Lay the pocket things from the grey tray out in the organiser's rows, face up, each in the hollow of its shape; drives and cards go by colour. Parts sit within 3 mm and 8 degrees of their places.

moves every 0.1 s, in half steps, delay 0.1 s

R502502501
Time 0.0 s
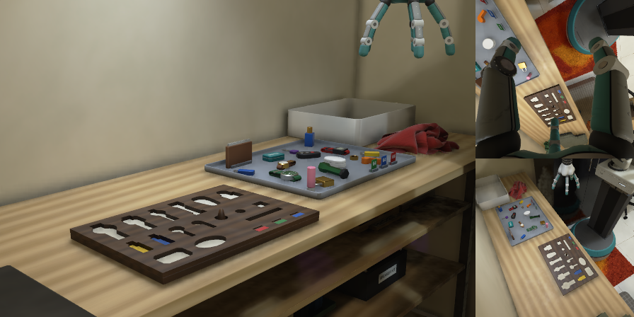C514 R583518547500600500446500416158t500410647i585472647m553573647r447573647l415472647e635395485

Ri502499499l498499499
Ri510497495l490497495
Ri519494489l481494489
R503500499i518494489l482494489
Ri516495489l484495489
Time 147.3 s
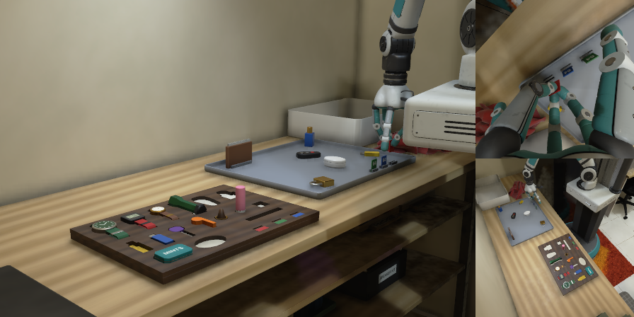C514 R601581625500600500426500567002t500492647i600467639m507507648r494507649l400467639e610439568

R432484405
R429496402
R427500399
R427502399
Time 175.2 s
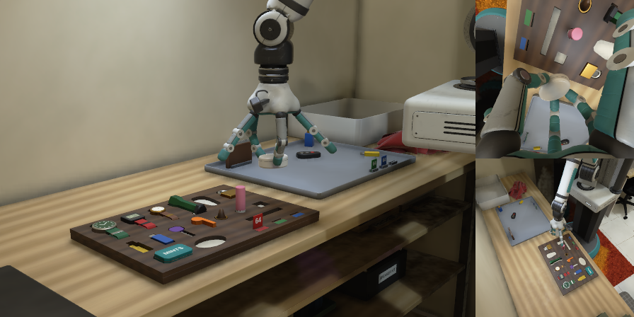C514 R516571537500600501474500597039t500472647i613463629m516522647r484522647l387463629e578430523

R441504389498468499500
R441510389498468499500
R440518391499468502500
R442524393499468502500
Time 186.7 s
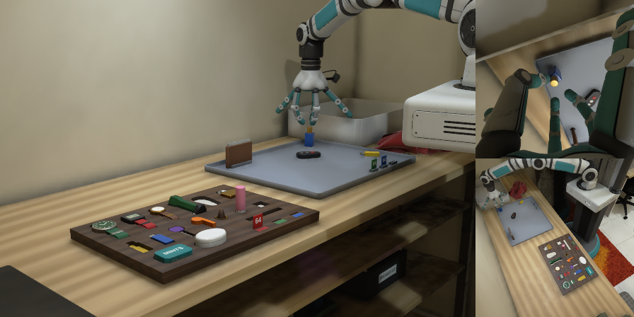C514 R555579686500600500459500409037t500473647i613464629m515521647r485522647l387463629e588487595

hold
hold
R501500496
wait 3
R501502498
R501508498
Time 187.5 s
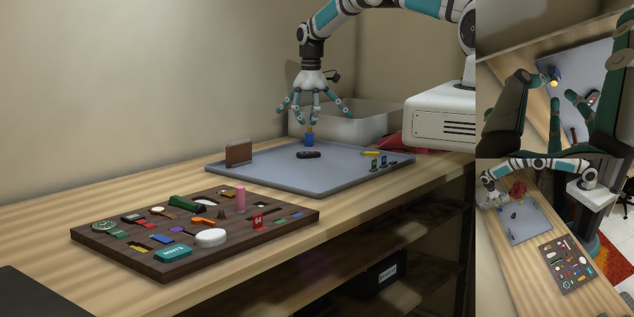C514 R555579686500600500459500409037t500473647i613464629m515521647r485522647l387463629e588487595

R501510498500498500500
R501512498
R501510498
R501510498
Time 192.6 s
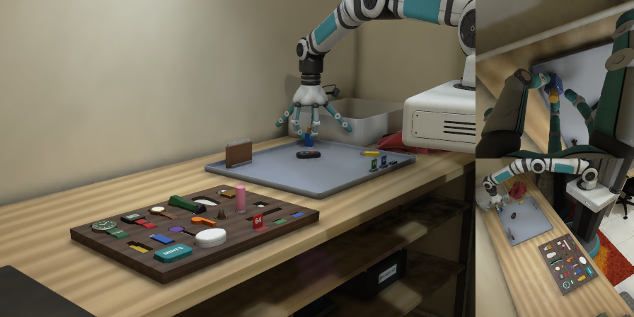C514 R555590686500600500460500408037t500473647i613464629m515521647r485522647l387463629e588493596

Rm496494500r504494500
Rt500504499m497496499
Rt500506498m496494498r504494498
Rt500508497m495493497r505492497
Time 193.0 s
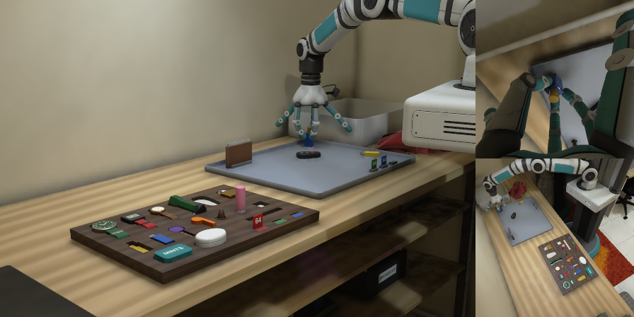C514 R555590686500600500460500408026t500479648i613464629m512517648r488517648l387463629e588493596

Rt500510495m494491495r506490495
Rt500512494m494490494r506489494
Rt500514493m495490494r505489494
Rt500515491m496490494r504489494
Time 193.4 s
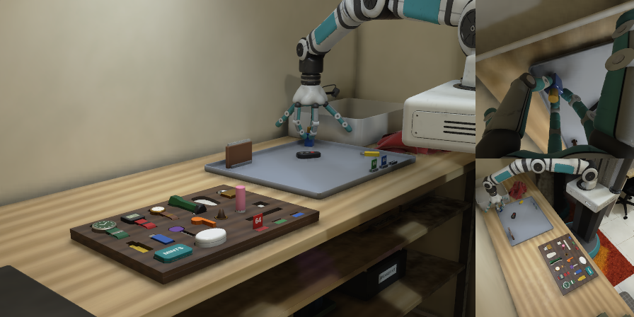C514 R555590686500600500460500408023t500480648i613464629m510516647r490516647l387463629e588493596

hold
hold
hold
R497484489500502500500
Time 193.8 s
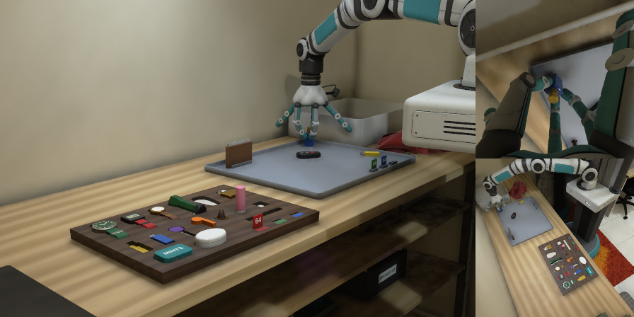C514 R555590686500600500460500408023t500480647i613464629m510516646r489516647l387463629e588493596

R493470477
R487464450500504500500
R481468422500506500500
R472472399500506500500
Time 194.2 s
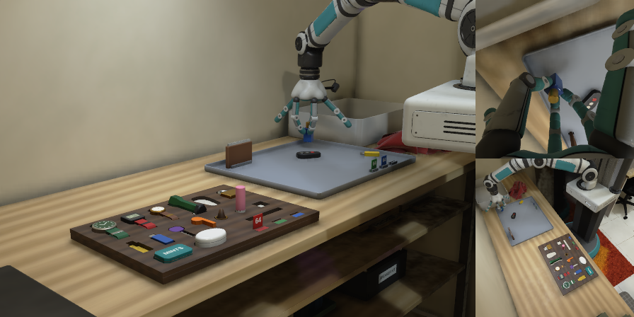C514 R553584679500600500458500409023t500480647i613464629m510516646r489516647l387463629e587484593

R468478383500506500500
R466482376500508500500
R467486374498508499500
R467490374498508499500
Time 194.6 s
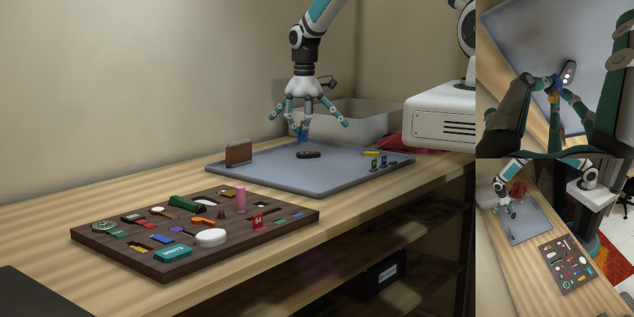C514 R546579654500600501453501412022t500480647i613464629m510516646r489516647l387463629e584462581

R466492376498508499500
R466494376498510499500
R466496376498508499500
R466498376497508501500
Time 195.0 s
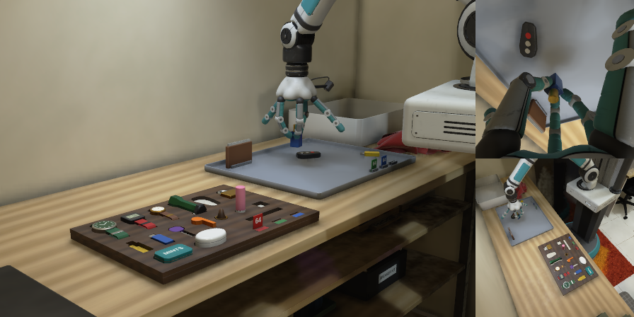C514 R539578631500600501448501415023t500480647i613464629m510516646r489516647l387463629e581448568

R466500376497508501500
R468502376500508500500
R468502376500508500500
R466502376497508501500
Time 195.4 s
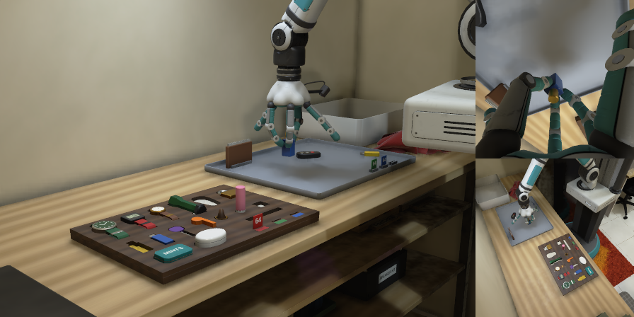C514 R531577601500600501442501418023t500480647i613464629m510516646r489516647l387463629e579440554

R466504378497508501500
R466506378498508499500
R468506378498508499500
R468506378499508502500
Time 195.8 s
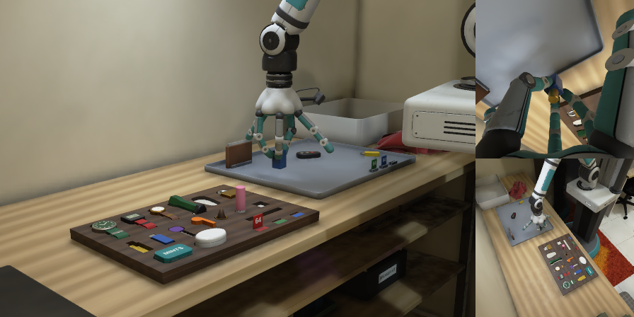C514 R524578578500600500438501422022t500480647i613464629m510516646r489516647l387463629e575436542

R468508378499508502500
R468510383497508501500
R470512392498508499500
R474514410498506499500
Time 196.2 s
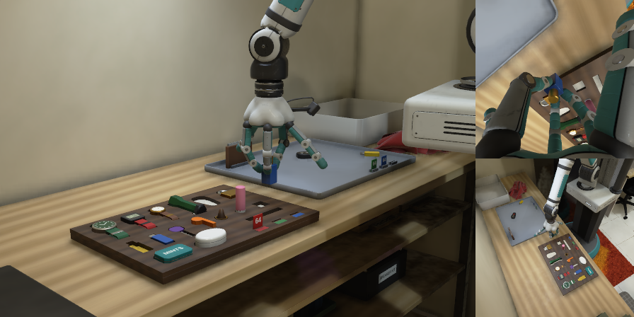C514 R516580548500600501433501426022t500480647i613464629m510516646r489516647l387463629e572435531

R480516426497506501500
R486518451
R492518472
R497510489
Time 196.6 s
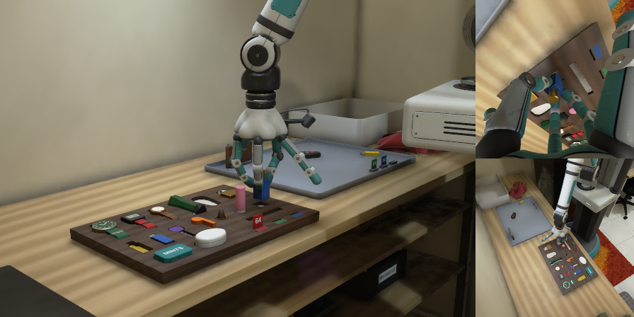C514 R511583534500600500430500429022t500480647i613464629m510516646r489516647l387463629e567437524

R501504496
hold
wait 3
R503502503
R504502506
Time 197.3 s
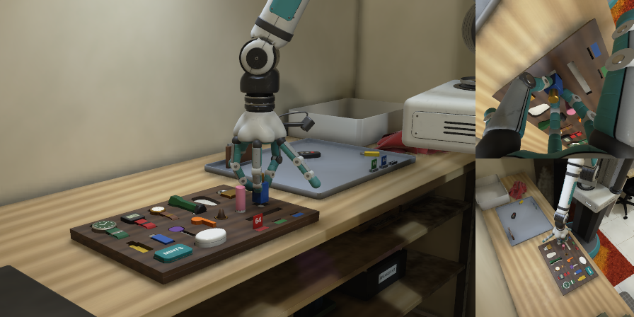C514 R511584533500600500430500429022t500480647i613464629m510516646r489516647l387463629e566437523

hold
hold
hold
R503500499502500501500
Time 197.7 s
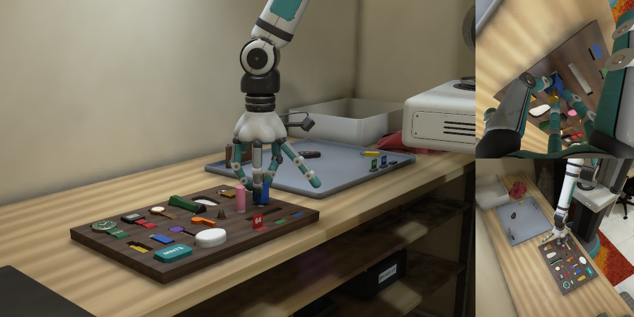C514 R511584534500600500430500429022t500480647i613464629m510516646r489516647l387463629e566437524

R503500499503502503500
R503502499
R503506499
R502510501
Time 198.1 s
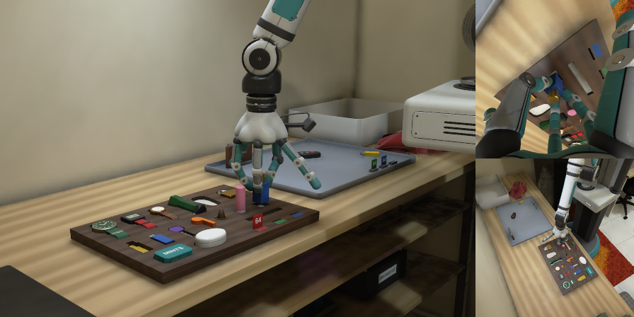C514 R511584534499600501429500429022t500480647i613464629m510516646r489516647l387463629e566437523

R502512501
R502510501
R502510501
R502508501
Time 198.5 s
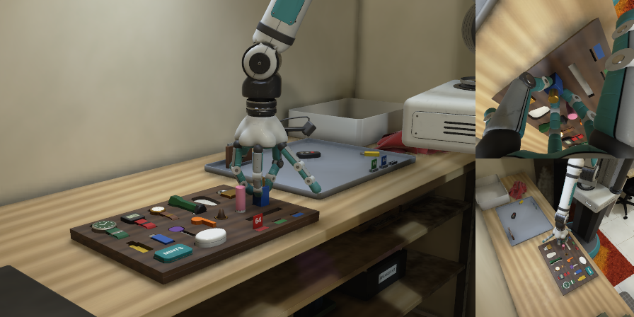C514 R511586534499600501429500429022t500480647i613464629m510516646r489516647l387463629e565438523

hold
hold
Rt500502500m501499500r500499500
Rt500501500m500499500
Rt500500499m500500499r500499500
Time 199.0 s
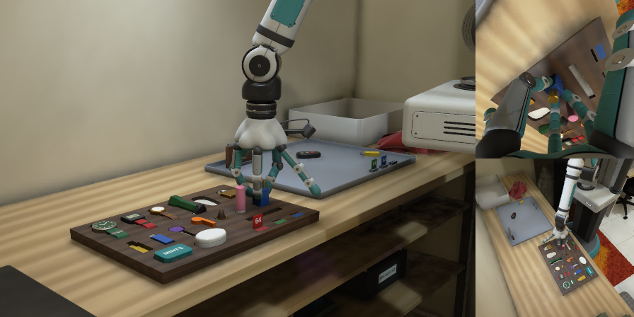C514 R511587534499600501429500429023t500480647i613464629m510516647r489516647l387463629e564439524

R504502501t500500499m500500499r500500499
Rt500500499r499500499
Rm501501500r499501499
Rt500498499m502502500r498502500
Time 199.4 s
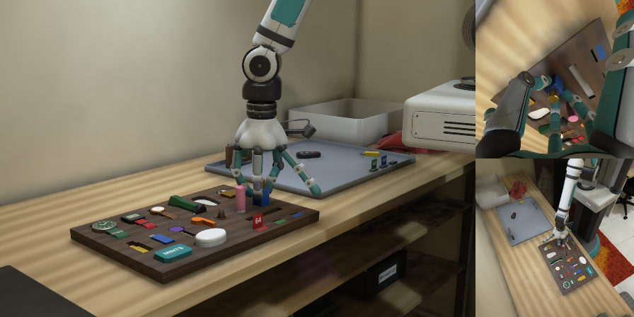C514 R511587534499600501429500429026t500478647i613464629m511517646r489517647l387463629e564439524

Rt500494499m505506500r495506500
Rm504504500r496505500
Rt500497500r497503500
R502492501t500503501m500499501r500499500
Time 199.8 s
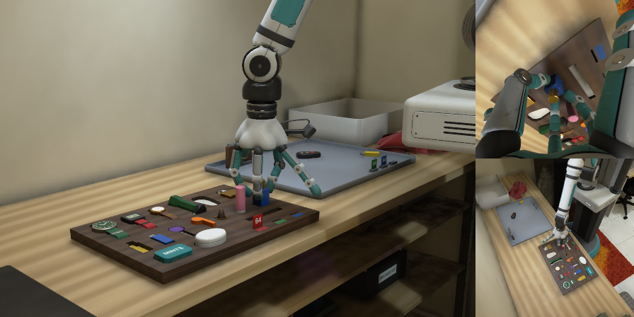C514 R511587534499600501429500429036t500473646i613464629m514521646r485521647l387463629e564439524

R502474501499500497500
R504456501t500503500m499498500r501498500
R503448505498500499500
R512452516498502499500
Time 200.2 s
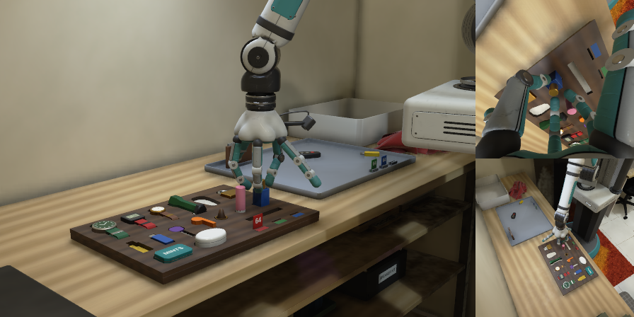C514 R511582534500600501429500429034t500476647i613464629m514520647r485520647l387463629e568436523

R526464538500504500500
R543476564500506500500
R557484585500508500500
R563486598500510500500
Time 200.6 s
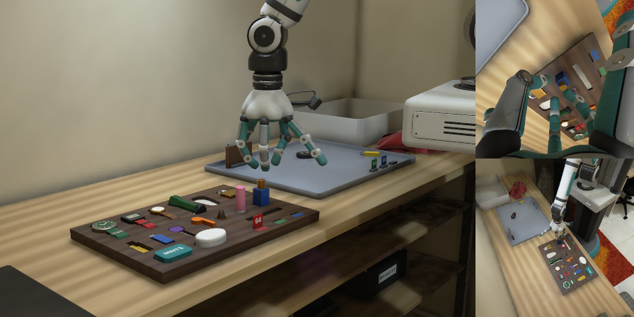C514 R516574541500600500428500431033t500476646i613464629m514520647r486520647l387463629e576431525

R568488604500512500500
R571492607501512498500
R571494607503510499500
R569496606503510499500
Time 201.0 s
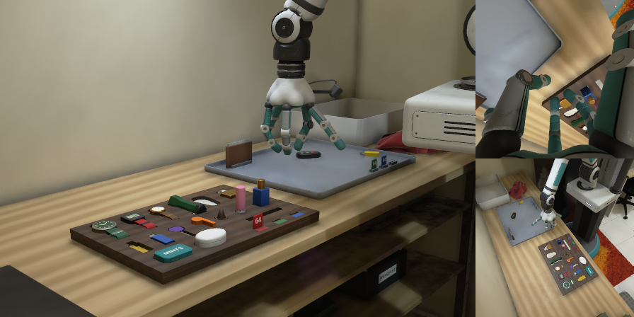C514 R530571563500600499422499437033t500476646i613464629m514520647r486520647l387463629e584429533

R569498606502512501500
R570500609500512500500
R570502609501510498500
R568504608503510499500
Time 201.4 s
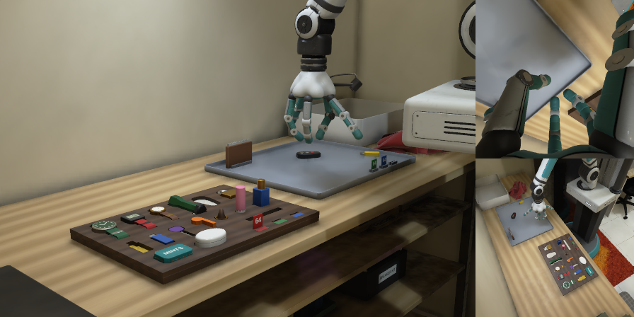C514 R545570586499600499417499444033t500476646i613464629m514520647r486520647l387463629e590429541

R569504606503512499500
R569506606503512499500
R568510608503510499500
R569516606501510498500
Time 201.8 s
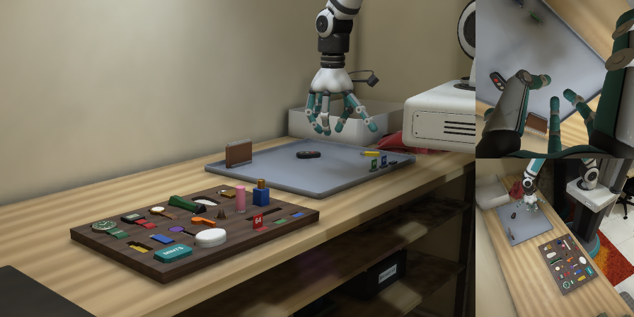C514 R558570606500600499413499450033t500476646i613464629m514520647r486520647l387463629e594432552

R569520606501512498500
R567524605502512501500
R566530603502510501500
R564536596503510499500
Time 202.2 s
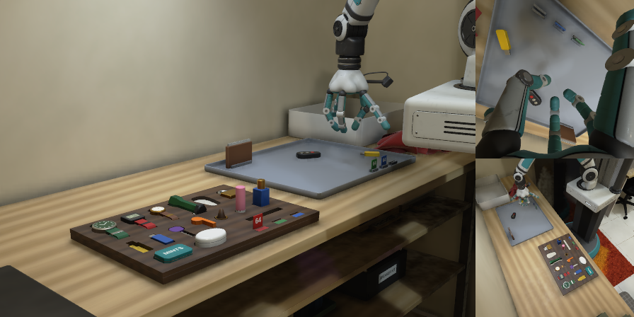C514 R574574632500600499409499458033t500476646i613464629m514520647r486520647l387463629e598440565

R557544590503510499500
R549548577503508499500
R537550556502506501500
R523546535
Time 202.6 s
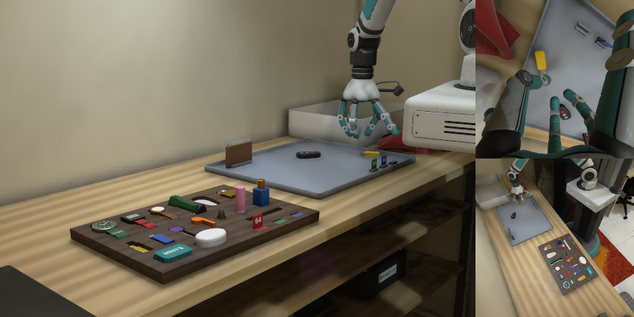C514 R587583651500600499406500465033t500476646i613464629m514520647r486520647l387463629e603451579

R512538516l499499499
R505526504
R501512498501502498500
Rl499499498
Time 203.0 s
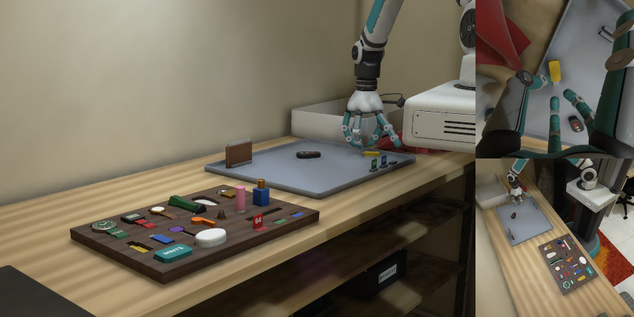C514 R590591656500600500406499466033t500476646i613464629m514520647r486520647l387463629e604458585

hold
Rl500500499
Rl497500497
hold
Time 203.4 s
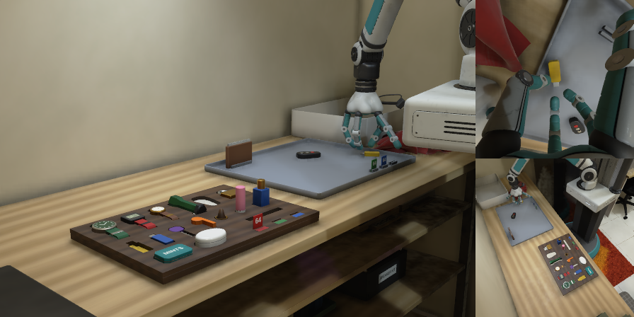C514 R590591656500600500406500466033t500476646i613464629m514520647r486520647l390464632e603458585

R499500496l496499496
hold
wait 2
R501502498
R501506498
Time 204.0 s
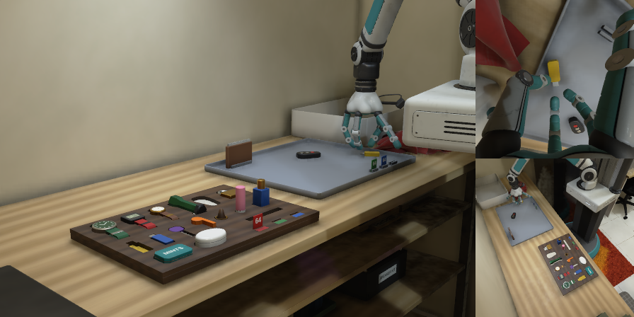C514 R590591656500600500406500466033t500476646i613464629m514520647r486520647l390464631e603458585

R501510498
R501510498
R501510498
R501510498
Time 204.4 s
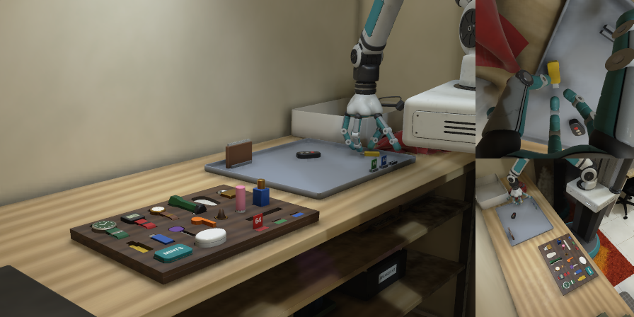C514 R590593656500600500406500466033t500476646i613464629m514520647r486520647l390464631e603459586

R501508498
hold
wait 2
R499500496
R501500492
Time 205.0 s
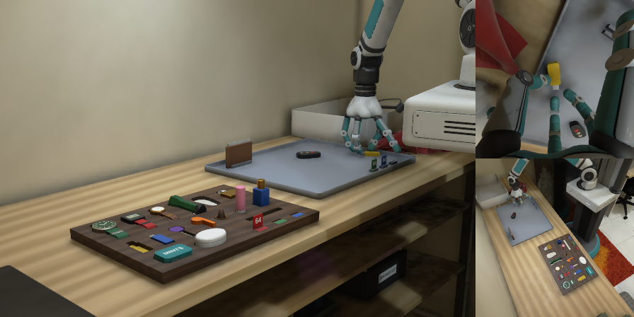C514 R590594656500600500406500466033t500476646i613464629m514520647r486520647l390464631e603460586

R500502487
R500502487
R500500487
R500500487
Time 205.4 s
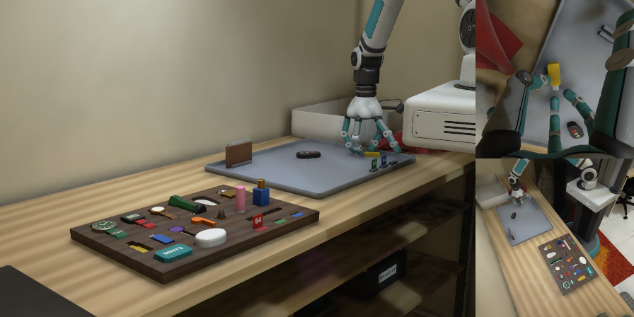C514 R590594654500600500406500466033t500476646i613464629m514520647r486520647l390464631e603459585

R500500487
R500500487
R502500488
R502500488
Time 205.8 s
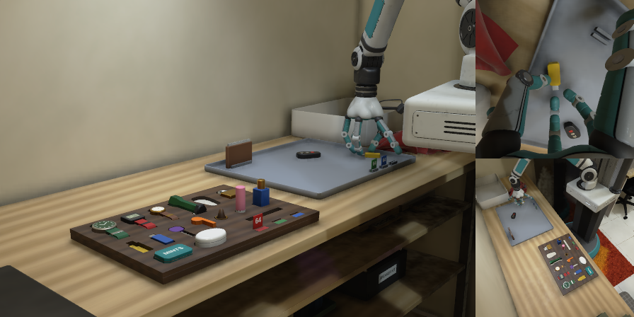C514 R589594652500600500406500466033t500476646i613464629m514520647r486520647l390464631e603457584

R500502487
R500502487
R500500487
R500500487
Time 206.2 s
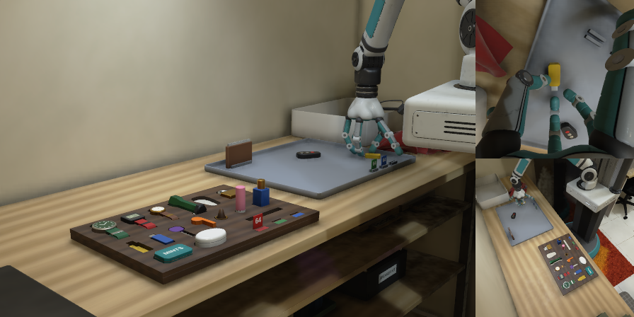C514 R589594650500600500406500466033t500476646i613464629m514520647r486520647l390464631e603456584

R501500490
hold
hold
hold
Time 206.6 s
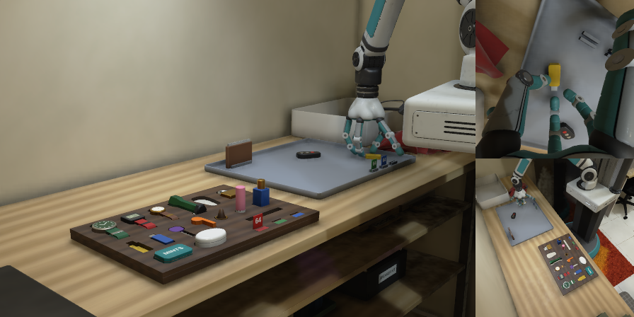C514 R589594648500600500406500466033t500476646i613464629m514520647r486520647l390464631e603455583

R501482498
R501460498
R501434498500504500500
R501420498500510500500
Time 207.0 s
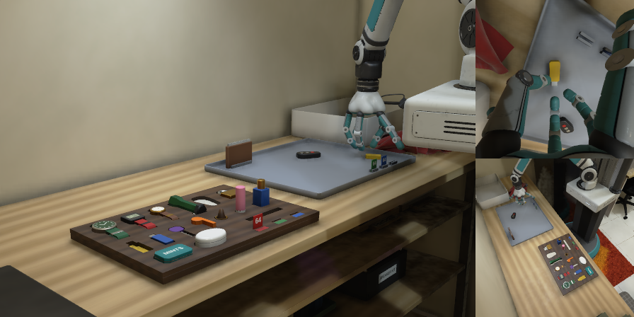C514 R589588648500600500406500467033t500476646i613464629m514520647r486520647l390464631e603453581

R501418496500518500500
R503428497500526500500
R505450497500538500500
R507470498499550502500
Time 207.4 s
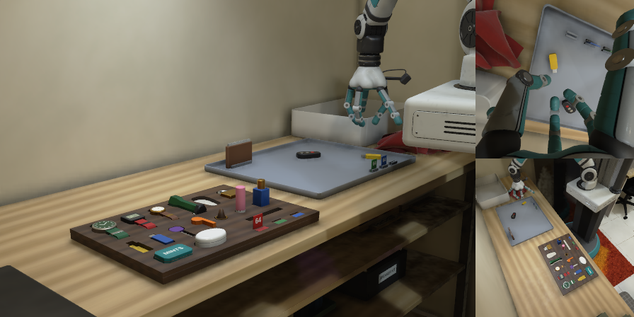C514 R590571648500600500402500482033t500476646i613464629m514520647r486520647l390464631e605444573

R507486498499566502500
R508496496500576500500
R508502496500580500500
R509502497500582500500
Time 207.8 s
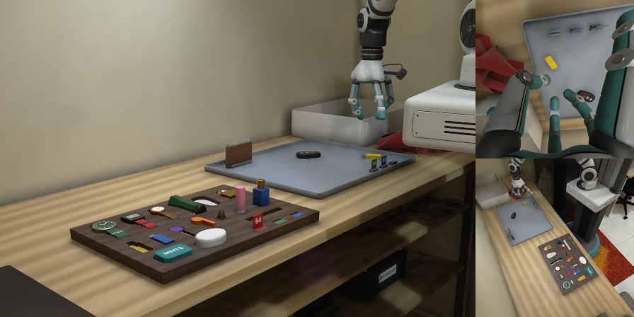C514 R591569647500600500405500532033t500476646i613464629m514520647r486520647l390464631e606442571

R509502497500582500500
R508504496500580500500
R507508498500578500500
R507514498500578500500
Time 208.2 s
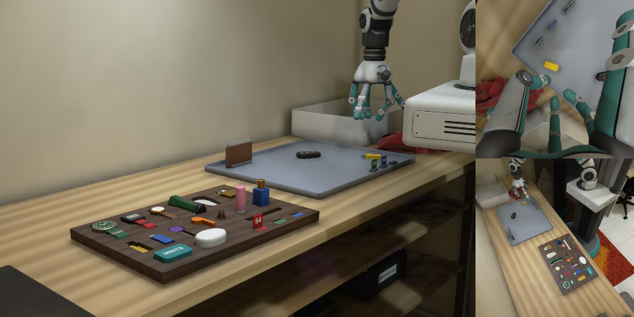C514 R593569647500600500440500580033t500476646i613464629m514520647r486520647l390464631e607442571

R507522498500576500500
R508532496500576500500
R508546496500574500500
R508558496500570500500
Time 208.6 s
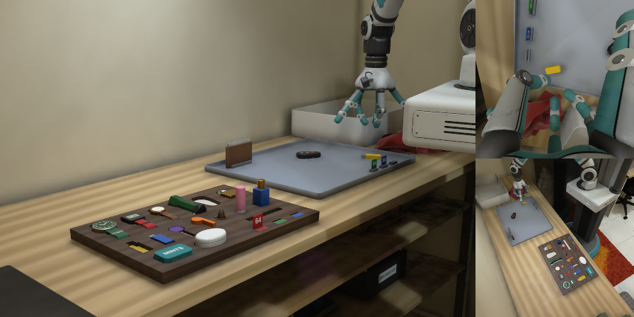C514 R594575647500600500494500600033t500476646i613464629m514520647r486520647l390464631e607444573

R507566498500554500500
R505564497502534501500
R503550497502518501500
R501532496
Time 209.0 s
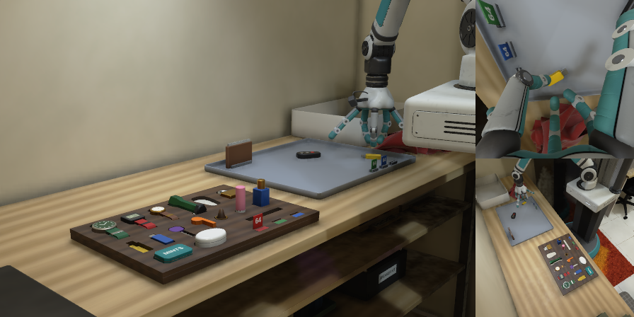C514 R595588647500600500528500596033t500476646i613464629m514520647r486520647l390464631e606450579

R501516498
R501506498
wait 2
R501502498
R501506498500502500500
